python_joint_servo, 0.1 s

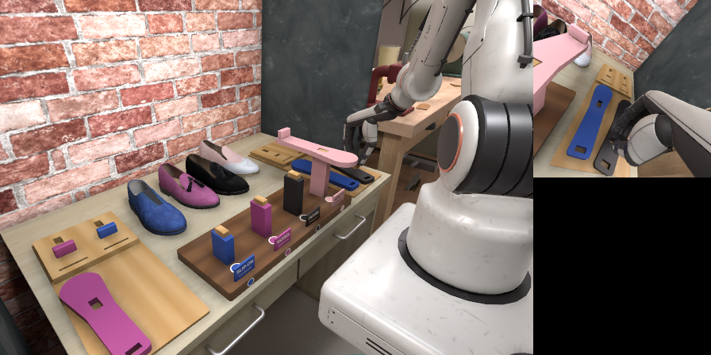R joints 59 26 119 69 30 -121, 434 -402 73, 1 0 -100, 97 -24 1, 9, tips 21 49 176, 34 79 179, 9 80 178, -15 61 79, -31 60 72. Torso joints 508. Base. Camera 28 453 495, 60 -64 -48, -73 -68 0
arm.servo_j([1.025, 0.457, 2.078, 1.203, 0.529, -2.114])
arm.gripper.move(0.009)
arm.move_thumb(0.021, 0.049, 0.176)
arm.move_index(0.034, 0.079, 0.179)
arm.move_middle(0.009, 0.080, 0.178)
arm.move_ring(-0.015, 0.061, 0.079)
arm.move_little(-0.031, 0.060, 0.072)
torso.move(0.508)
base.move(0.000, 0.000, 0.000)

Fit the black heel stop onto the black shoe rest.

arm.servo_j([1.082, 0.431, 2.136, 1.199, 0.547, -2.167])
arm.gripper.move(0.000)
arm.move_thumb(0.024, 0.077, 0.166)
arm.move_index(0.030, 0.064, 0.173)
arm.move_middle(0.008, 0.067, 0.171)
arm.move_ring(-0.015, 0.062, 0.079)
arm.move_little(-0.031, 0.059, 0.072)
